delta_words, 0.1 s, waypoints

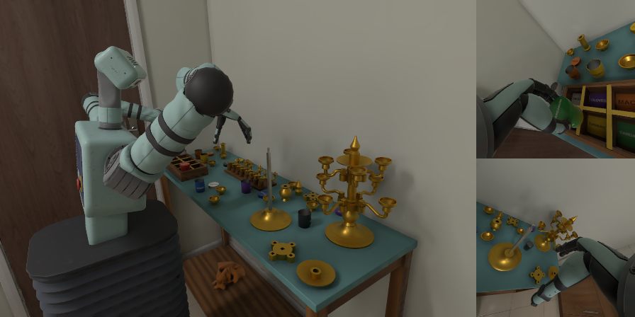R -34 245 859, 1 100 0, 100 -1 -7, 81, tips 13 -10 103, 18 89 104, 3 90 105. L -374 442 1522, 1 100 1, -18 1 -98, 42, tips 12 -12 105, 18 -67 105, 3 -67 105. Base. Camera 580, -2 33 94, 100 6 0

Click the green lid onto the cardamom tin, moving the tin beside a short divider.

R right 0 ccw 1t500500500 L right 14 down 4 near 24 tipnear 1 cw 4 close 14t502479496i499515498m500507499 B500500500
